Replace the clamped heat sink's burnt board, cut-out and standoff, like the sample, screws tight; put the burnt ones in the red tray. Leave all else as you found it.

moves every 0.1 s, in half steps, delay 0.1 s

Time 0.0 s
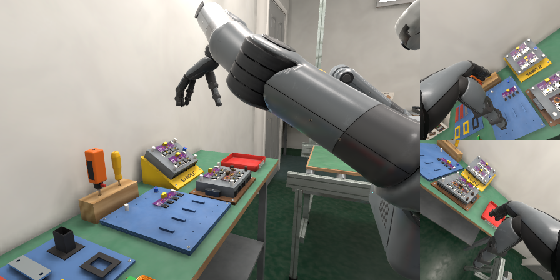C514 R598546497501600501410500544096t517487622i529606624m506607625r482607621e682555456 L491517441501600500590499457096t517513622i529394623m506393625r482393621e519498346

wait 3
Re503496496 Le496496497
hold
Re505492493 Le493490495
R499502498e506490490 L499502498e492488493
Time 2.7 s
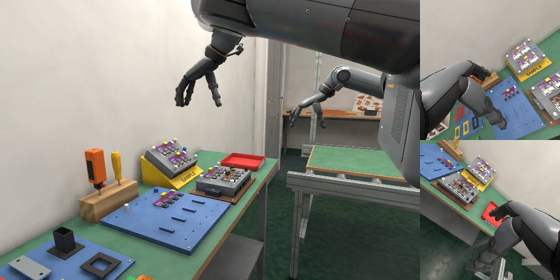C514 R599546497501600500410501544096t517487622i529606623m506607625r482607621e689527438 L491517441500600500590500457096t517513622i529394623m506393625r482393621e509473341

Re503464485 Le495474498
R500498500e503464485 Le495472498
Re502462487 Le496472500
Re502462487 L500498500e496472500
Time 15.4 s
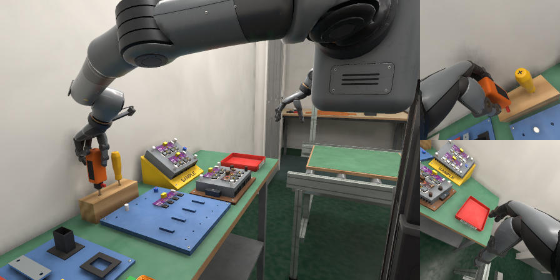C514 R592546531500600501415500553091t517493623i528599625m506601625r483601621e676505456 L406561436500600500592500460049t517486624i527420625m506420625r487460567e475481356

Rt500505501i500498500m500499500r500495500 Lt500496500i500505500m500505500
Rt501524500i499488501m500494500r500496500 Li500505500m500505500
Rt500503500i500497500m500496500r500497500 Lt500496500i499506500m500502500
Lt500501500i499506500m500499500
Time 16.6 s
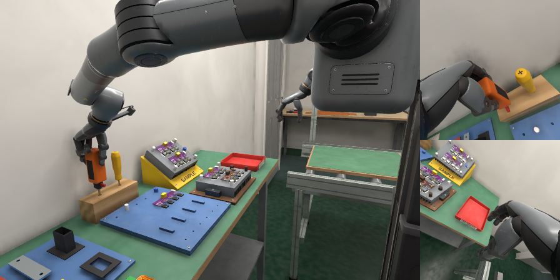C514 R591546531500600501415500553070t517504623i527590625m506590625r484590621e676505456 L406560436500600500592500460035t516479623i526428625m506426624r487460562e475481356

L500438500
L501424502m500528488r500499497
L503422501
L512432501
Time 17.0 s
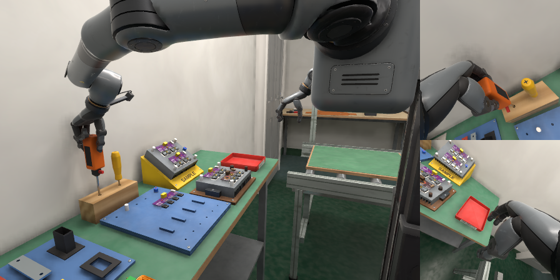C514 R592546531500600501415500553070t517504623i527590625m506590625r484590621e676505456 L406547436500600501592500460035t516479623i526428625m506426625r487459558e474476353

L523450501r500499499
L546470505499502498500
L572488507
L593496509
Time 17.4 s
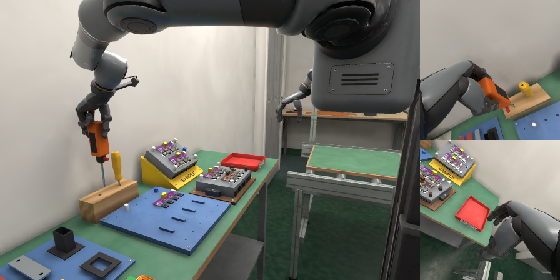C514 R591546531500600501415500553070t517504623i527590625m506590625r484590621e676505456 L413538436500600500591500459035t516479623i526428625m506426625r487458557e474469349

L603498511
L609498512498502501500
L610498511
L610498511499502498500
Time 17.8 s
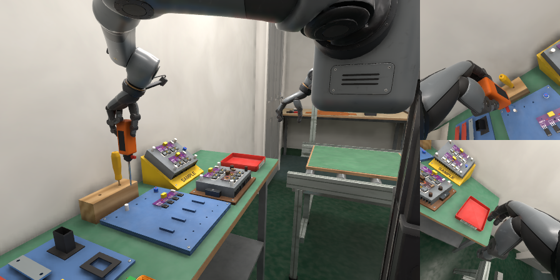C514 R592546531500600501415500553070t517504623i527590625m506590625r484590621e676505456 L435538439499600500591501459035t516479623i526428625m506426625r487458557e475465344

R499500498 L609498517
R494500497496500502500 L607498522e499488523
R486502491493500504500 L606500529500502500500
R471504484488498507500 L602500539
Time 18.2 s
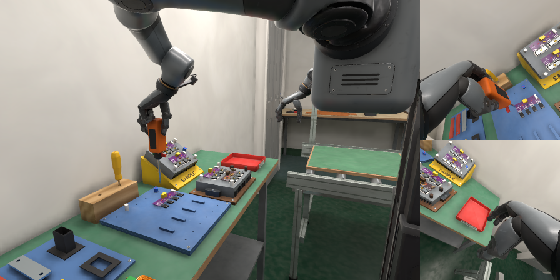C514 R590546531500600499415500553070t517504623i527590625m506590625r484590621e676505457 L458538442500600500591500458035t516479623i526428625m506426625r487458557e475463346

R456506473481498510500 L600500547499502498500
R441508466474498514500 L594500554499502498500
R428510459469498519500 L593500559t509450475r500499500
R425510456467496520500 L591500560500502500500
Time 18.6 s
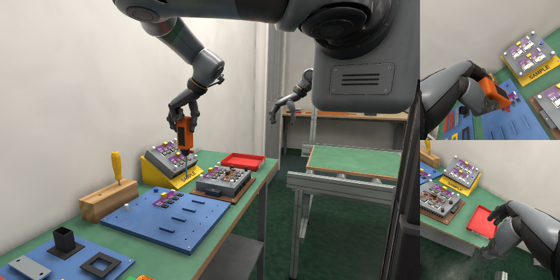C514 R579547524491598483414501552070t517504623i527590625m506590625r484590621e673508461 L480538453500600500590500457035t516479623i526428625m506426625r487458557e474463358

R424510455467496520500 L589500561
R423512453465498519500 L589500561500502500500
R423512453465498519500 L591500560
R421512454466496521500 L591500560500502500500
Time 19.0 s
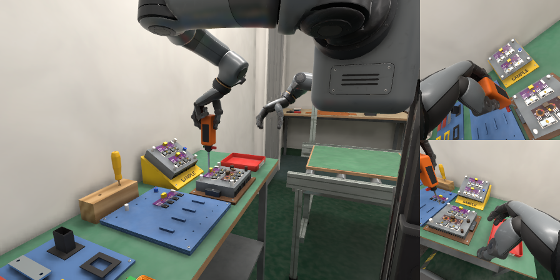C514 R562550513478588459413502549070t517504623i527590625m506590625r484590621e667514467 L499539466500600500590500456035t517479624i526428625m506427624r486457557e478466377

R421512454466496521500 L589500561
R423512453467498520500 L586500559500502500500
R426512455469498519500 L581500554
R435510460473498517500 L566504544502502499500
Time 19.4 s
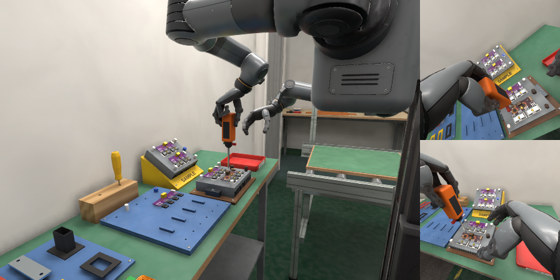C514 R544552503468571438412501547070t517504623i527590625m506590625r484590621e657523471 L518540479500600499589500455035t517479624i526428625m506427624r486457557e488468396

R448508466477498512500 L548508531
R463506477486500508500 L526512515
R477504487492500506500 L510514506
L502510499
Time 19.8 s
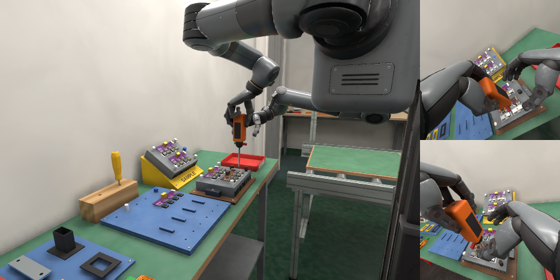C514 R534554497463558428411500546070t517504623i527590625m506590625r484590621e649529472 L527542485500600500589500454035t517479624i526428625m506427624r486457557e496470405

R498500496
hold
hold
hold
L500498500
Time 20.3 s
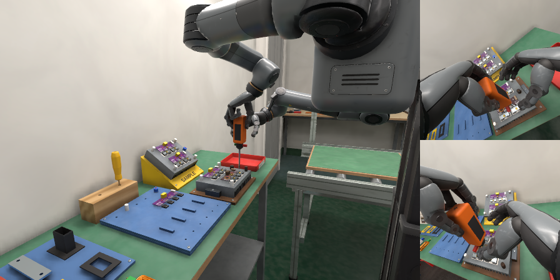C514 R533554496462557427411500546070t517504623i527590625m506590625r484590621e648530471 L527543485500600500589500454035t517479624i526428625m506427624r486457557e496471405

R500504496500502500500
R497510490
R490522478500504500500
R484536466500508500500
R479538461500508500500
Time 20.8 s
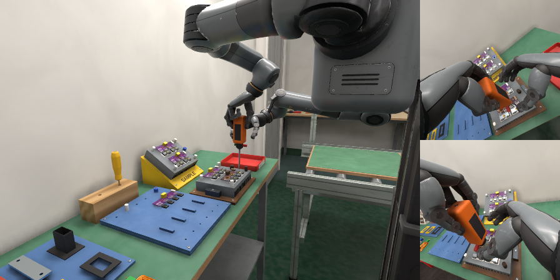C514 R532557494461557428412500547070t517504623i527590625m506590625r484590621e648531470 L527543485500600500589500454035t517479624i526428625m506427624r486457557e496471405

R477528469
R476516485
R478506501
R484500508
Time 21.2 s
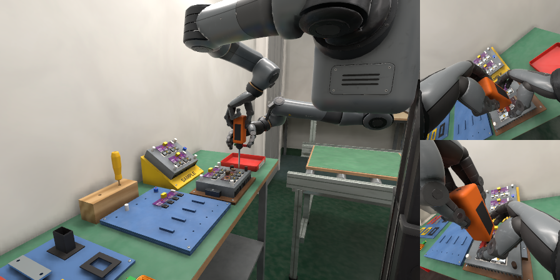C514 R527563488459557429414500550071t517503623i527590625m506590625r484590621e647533466 L527543485500600500589500454035t517479624i526428625m506427624r486457557e496471405

hold
R503498501t500504501 L504496498
R513494500
R522484511
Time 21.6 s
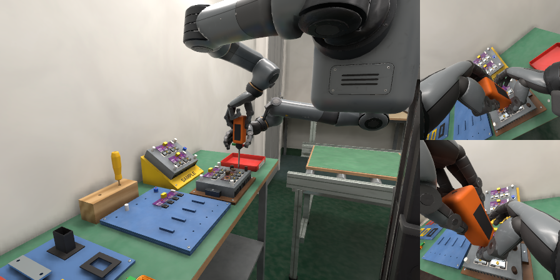C514 R525563489459557429414500550071t517503623i527590625m506590625r484590621e645534468 L527543485500600500589500454035t517479624i526428625m506427624r486457557e496471405

R530474527
R533468537t500499500
R535466540
R529468532
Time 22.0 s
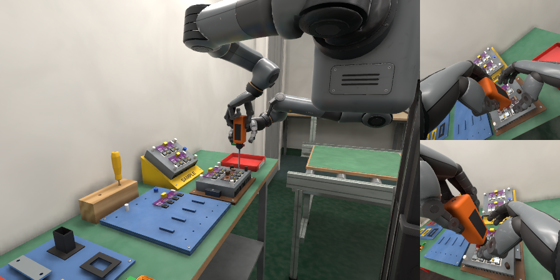C514 R531558494458557429414500550070t517504624i527590625m506590625r484590621e649531468 L527543485500600500589500454035t517479624i526428625m506427624r486457557e496471405

R518478522
R508488511
hold
R501498502
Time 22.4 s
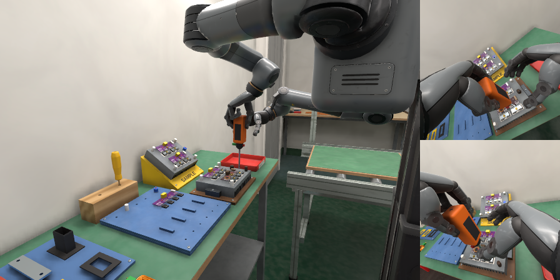C514 R536553499459557429414500550070t517503624i527590625m506590625r484590621e651529470 L527543485500600500589500454035t517479624i526428625m506427624r486457557e496471405

hold
hold
R501500497 L499506494499500498500
L496514488500500496500
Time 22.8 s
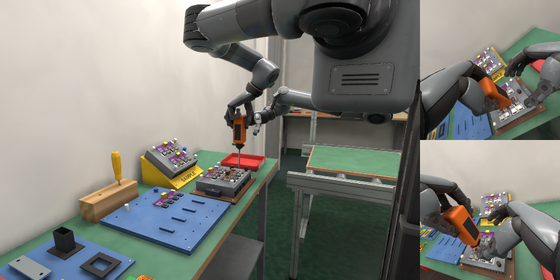C514 R536553500459557429414500550070t517503624i527590625m506590625r484590621e650529470 L527543485500600500589500454035t517479624i526428625m506427624r486457557e496471405

L497510490500500496500
hold
hold
hold
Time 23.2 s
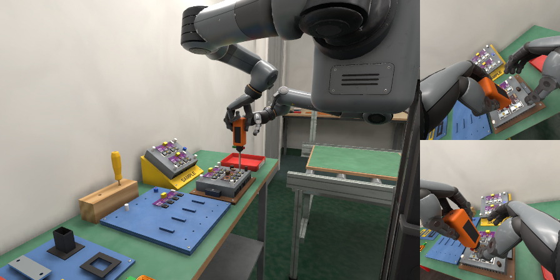C514 R536553500459557429414500550070t517503624i527590625m506590625r484590621e651529470 L527545483503600500589497454035t517479624i526428625m506427624r486457557e495472404

L500504500
L497512499t506449475m500527488
L496518497
L499518498
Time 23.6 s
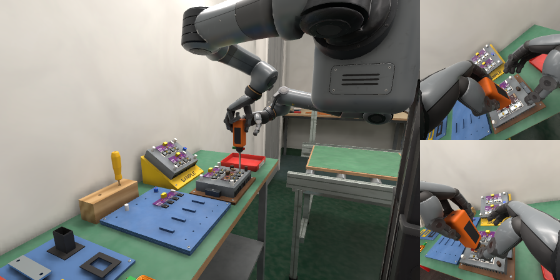C514 R536553500459557429414500550070t517503624i527590625m506590625r484590621e651529470 L527547484503600500589497454035t517479624i526428625m506427624r486457557e495473404

L499518498
L499518498
hold
hold
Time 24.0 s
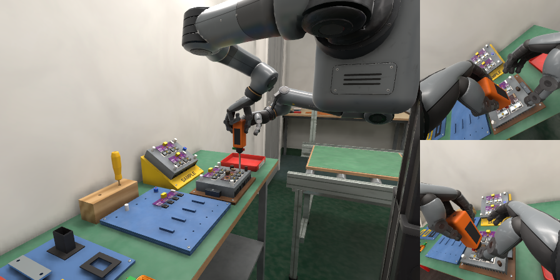C514 R536553499458557429414499550070t517503624i527590625m506590625r484590621e651529470 L527547483503600501589498454035t515479623i526428625m506427624r486457557e495473404

hold
R498502505502498499500
R499504507505496497500
R499510512510492497500 L499518498
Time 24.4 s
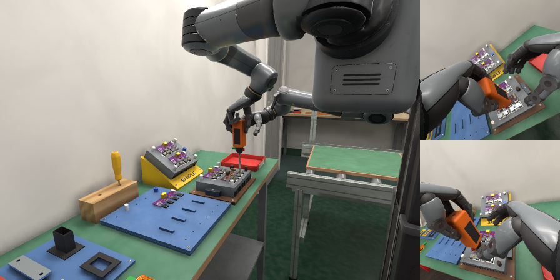C514 R536553499459558429413499550070t517503624i527590625m506590625r484590621e650529470 L527547483503600501589498454035t515479623i526428625m506427624r486457557e495473404

R501514515517488498500
R501518520523484497500 L497518499
R503522523527482495500
R504524525529480496500
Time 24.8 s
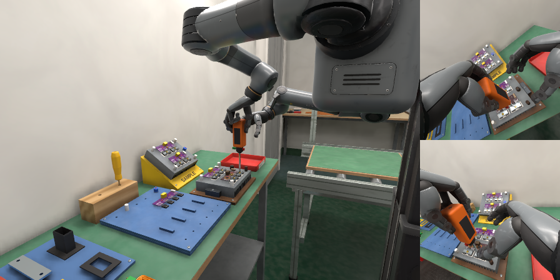C514 R537556502466567434409496542070t517503624i527590625m506590625r484590621e649528474 L527547483503600501589498454035t515479623i526428625m506427624r486457557e495473404

R506524524529478496500 L499518498
R504524525529478496500
R503524523531480495500 L497518499
R505524522531480495500 L497518499
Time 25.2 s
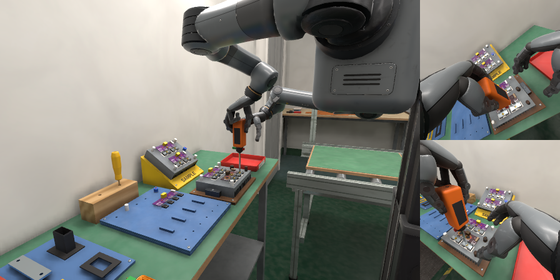C514 R539561507478581446404491526070t517503624i527590625m506590625r484590621e647526480 L527547483503600501589498454035t515479623i526428625m506427624r486457557e495473404

R505524522529478496500
R506526524529478496500 L499518498
R504526525531480495500
R503526523531480495500 L499518498
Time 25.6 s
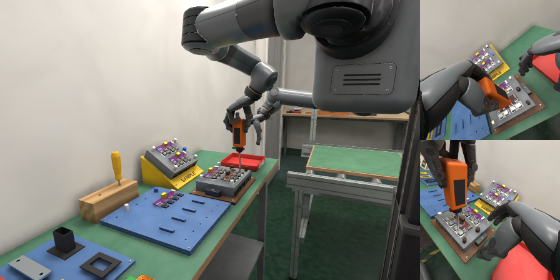C514 R541567513489592463401491508070t517503624i527590625m506590625r484590621e646523484 L527547483503600501589498454035t515479623i526428625m506427624r486457557e495473404

R505526522529478496500
R507526521529478496500
R507524521529480496500 L497518499
R505522518526484498500
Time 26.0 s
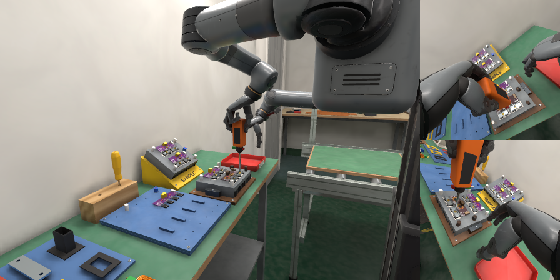C514 R543572518497599484401495490070t517503624i527590625m506590625r484590621e645521487 L527546483503600501589498454035t515479623i526428625m506427624r486457557e495473404

R503518514520486499500 L499518498
R501512511512490498500
R499506507508496498500
R500504504
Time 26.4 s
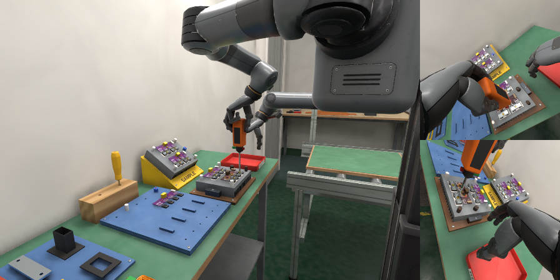C514 R544576521500600498402499479070t517503624i527590625m506590625r484590621e645520488 L527546483503600501589498454035t515479623i526428625m506427624r486457557e495473404

hold
hold
R496502502
hold
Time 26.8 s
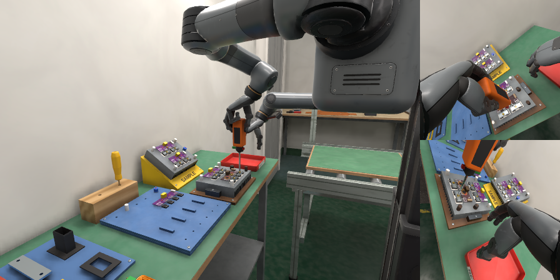C514 R544576522500600500402500479070t517503624i527590625m506590625r484590621e645520488 L527546483503600501589498454035t515479623i526428625m506427624r486457557e495473404

hold
hold
hold
hold
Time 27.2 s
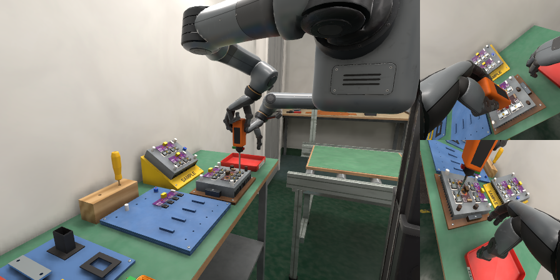C514 R544576522500600500402500479070t517503624i527590625m506590625r484590621e645520488 L527546483503600501589498454035t515479623i526428625m506427624r486457557e495473404

R497504504
hold
hold
hold
